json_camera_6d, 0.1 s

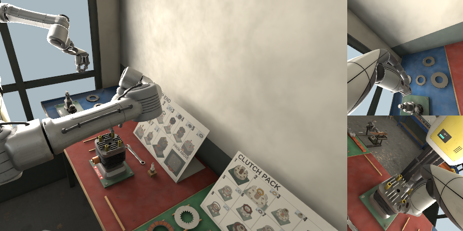R -253 54 1058, -11 81 58, -56 43 -71, 19, tips 14 26 134, 17 75 135, 7 47 80, -11 43 71. L -480 -236 1260, -11 81 58, -40 49 -77, 0, tips 19 -44 122, 20 -58 124, 7 -47 74, -11 -45 65. Base. Camera 1757, 11 -81 -58
{"right": {"position": [-0.253, 0.054, 1.058], "rotation": [0.819, 0.403, -0.408, -0.563, 0.427, -0.708], "gripper": 0.019, "thumb": [0.014, 0.026, 0.134], "index": [0.017, 0.075, 0.135], "middle": [0.007, 0.047, 0.080], "ring": [-0.011, 0.043, 0.071]}, "left": {"position": [-0.480, -0.236, 1.260], "rotation": [0.910, 0.315, -0.271, -0.401, 0.495, -0.771], "gripper": 0.000, "thumb": [0.019, -0.044, 0.122], "index": [0.020, -0.058, 0.124], "middle": [0.007, -0.047, 0.074], "ring": [-0.011, -0.045, 0.065]}, "base": [0.000, 0.000, 0.000]}

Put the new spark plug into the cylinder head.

{"right": {"position": [-0.234, 0.054, 1.052], "rotation": [0.956, 0.245, -0.164, -0.273, 0.530, -0.803], "gripper": 0.019, "thumb": [0.015, 0.026, 0.134], "index": [0.017, 0.076, 0.135], "middle": [0.007, 0.047, 0.080], "ring": [-0.011, 0.044, 0.071]}, "left": {"position": [-0.480, -0.236, 1.261], "rotation": [0.910, 0.315, -0.271, -0.401, 0.494, -0.771], "gripper": 0.000, "thumb": [0.019, -0.046, 0.121], "index": [0.020, -0.055, 0.123], "middle": [0.007, -0.047, 0.074], "ring": [-0.010, -0.045, 0.066]}, "base": [0.000, 0.000, 0.000]}
